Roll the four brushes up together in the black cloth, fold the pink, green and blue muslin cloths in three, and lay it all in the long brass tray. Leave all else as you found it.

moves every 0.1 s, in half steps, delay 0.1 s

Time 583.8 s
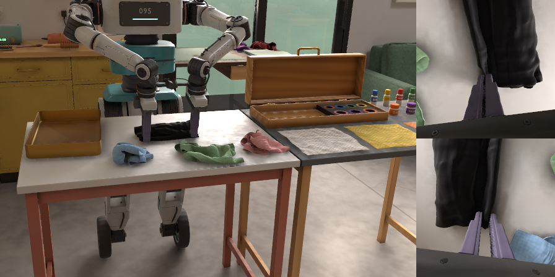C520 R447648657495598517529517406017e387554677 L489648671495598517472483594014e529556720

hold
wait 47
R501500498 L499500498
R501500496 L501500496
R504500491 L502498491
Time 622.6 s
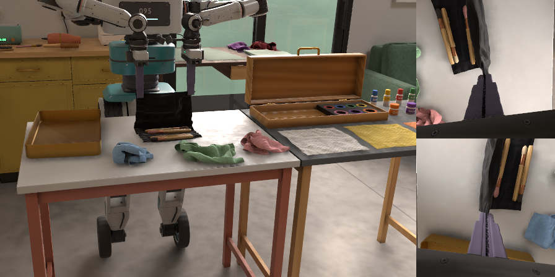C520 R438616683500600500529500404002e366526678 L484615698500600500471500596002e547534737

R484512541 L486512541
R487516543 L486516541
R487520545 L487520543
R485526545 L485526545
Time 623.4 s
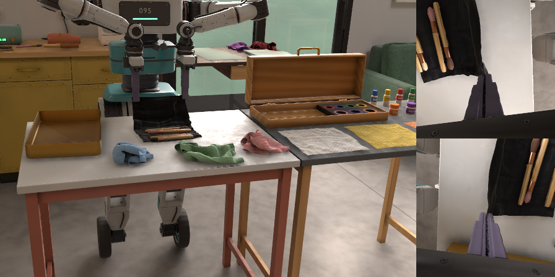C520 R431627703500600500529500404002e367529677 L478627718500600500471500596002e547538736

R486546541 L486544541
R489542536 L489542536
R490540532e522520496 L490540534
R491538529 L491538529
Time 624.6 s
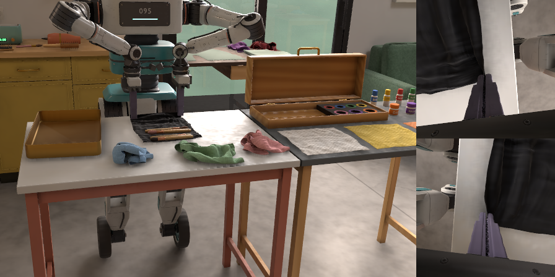C520 R427649718500600500529500404002e377544675 L473648732500600500471500596002e543554732

R500502500 L500502500
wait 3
R500500500500500500514 L501500502500500500514
hold
L500500500
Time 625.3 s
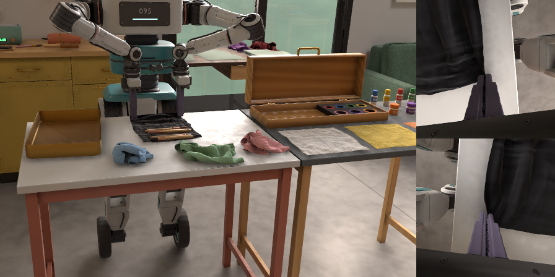C520 R427649718500600500529500404002e377544675 L473648733500600500471500596002e543554732

hold
hold
hold
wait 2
R500492500500500500503 L500492500500500500503
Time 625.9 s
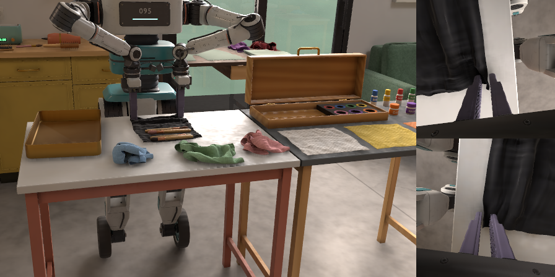C520 R427649718500600500529500404016e377544675 L473648733500600500471500596016e543554732

R500478500 L500480500
R500468500500500500504 L500470500500500500504e502474499
R500462500 L500462500
R503464495500500500505 L505460497500500500504
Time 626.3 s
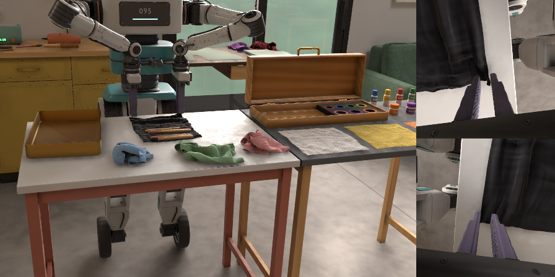C520 R427641718501600500529500404025e375540675 L473641732500600500471500596024e544550732

R510474489 L517468487
R519480478501500502505e505476503 L535474474500500500504
R528484466 L552476461
R536484457500500500505 L564478452500500500504
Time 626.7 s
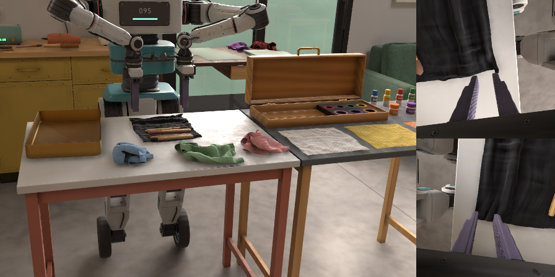C520 R432637712500600500529500404035e375535676 L482635726500600500471500596032e550543740

R542488454 L570480444
R545490451500500500505 L568482438500500500504
R543494453 L563488440
R541498458 L554492444
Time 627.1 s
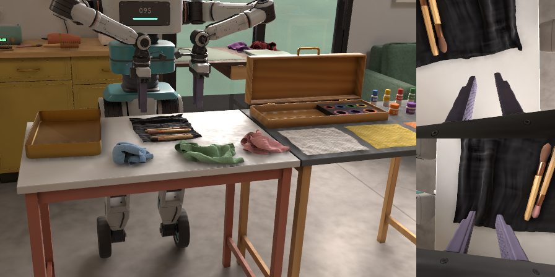C520 R440635702500600500529501404040e377535676 L495632714499600500471499596036e557540750

R540500463 L544494447e499492502
R538500465498500499505 L538496447499500498503
R536502466 L536496447
R539504467 L534498450
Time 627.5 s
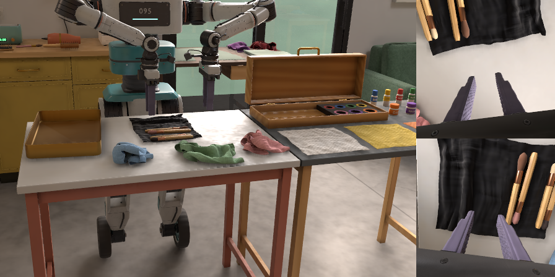C520 R449635693500600500529500404045e382537676 L505630701500600501471499596039e556539750

R539506467500500500500 L532498450
R539508469500500500505 L530498449500500500503
R539510469 L527498447
R539512469 L525500448e489494480
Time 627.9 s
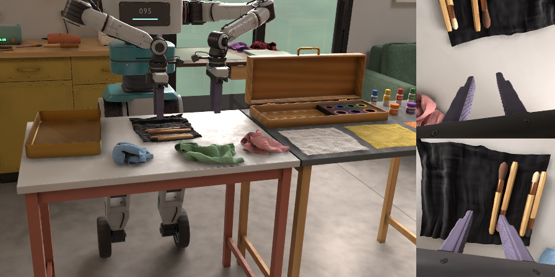C520 R457637687500600500529500404050e389541677 L510630691500600501471499596042e555540747

R540514471 L523500448
R532510479 L518500458498500499500
R516506490 L507500480
R503500497499500498503 L501500496498500499503
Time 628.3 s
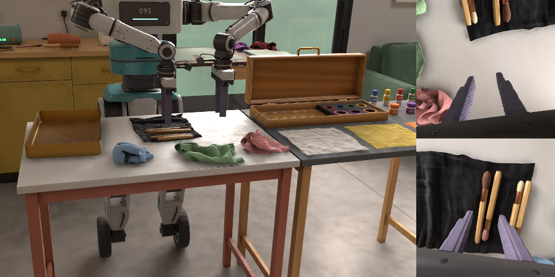C520 R463639683500600500529500404050e394544678 L514630683500600501471499596042e552540743

hold
L500500500500500500500
hold
hold
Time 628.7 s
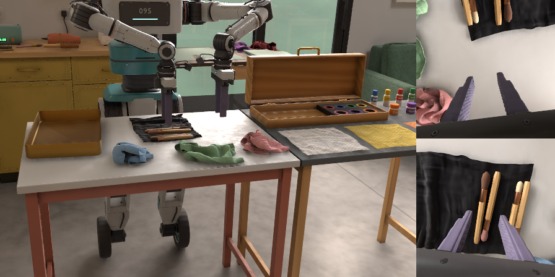C520 R463639683500600500529500404053e393544678 L514630683500600500471500596045e552540743

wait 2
R501514502500500500496
R501528504500500500493
R502530506
R499526504
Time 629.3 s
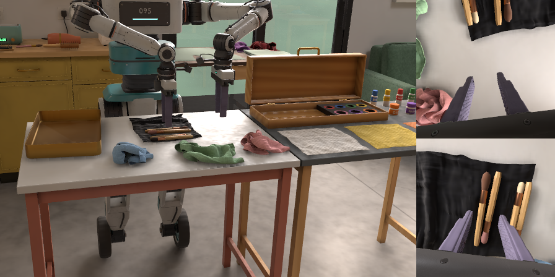C520 R463643683500600500529500404046e394546678 L514630683500600500471500596045e552540743

R498524501
R500522500
R502516499
R500512500
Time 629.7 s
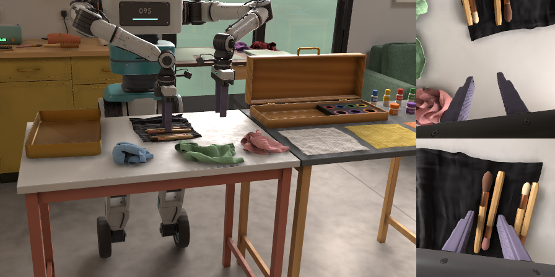C520 R463648683500600500529500404046e395549678 L514630683500600500471500596045e552540743

hold
hold
R500500500
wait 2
R500500500500500500496
hold
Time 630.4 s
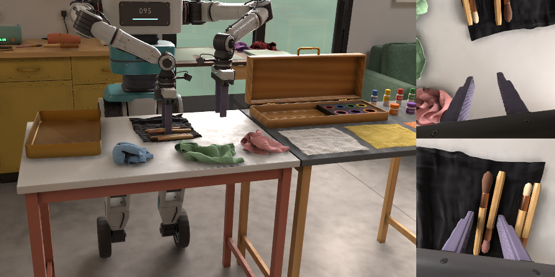C520 R463649683500600500529500404046e395550679 L514630683500600500471500596045e552540743

hold
R500500500500500500496
hold
R500500500500500500496
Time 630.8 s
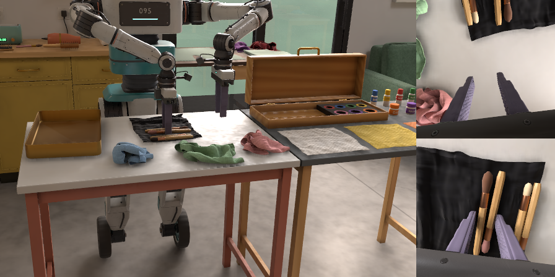C520 R463649683500600500529500404039e395550679 L514630683500600500471500596045e552540743

hold
R500500500500500500496
hold
R500500500500500500496
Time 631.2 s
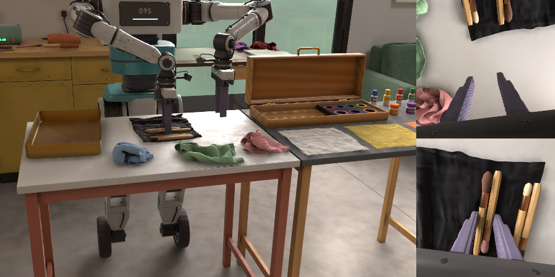C520 R463649683500600500529500404030e395550679 L514630683500600500471500596045e552540743

hold
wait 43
R499498502
R498494507e502486499
R497494511e504486501
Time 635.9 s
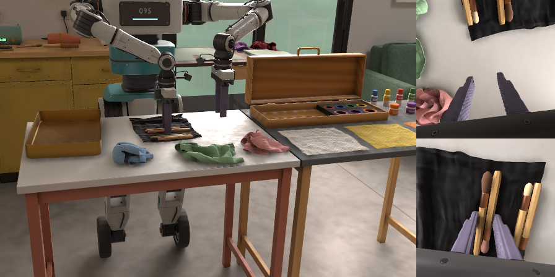C520 R463648684500600500529500404030e395548678 L514630683500600500471500596045e552540743

R497496513e502494499
R498500509
R499504504
R499506502
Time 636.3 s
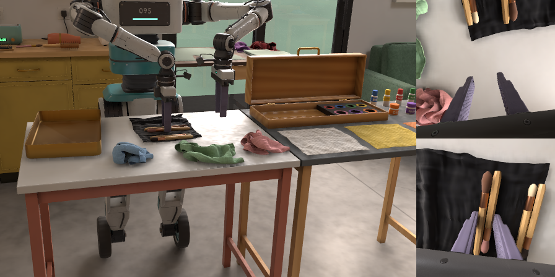C520 R463649686500600500529500404030e395548679 L514630683500600500471500596045e552540743

R499504502
hold
hold
hold
hold
R500500500500500500510
R500500500500500500507
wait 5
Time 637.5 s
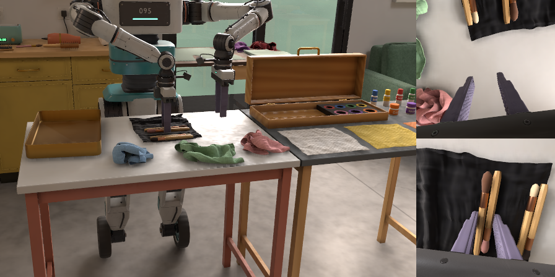C520 R462649686500600500529500404030e395548679 L514630683500600500471500596045e552540743

hold
hold
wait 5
R500492500
R500482500
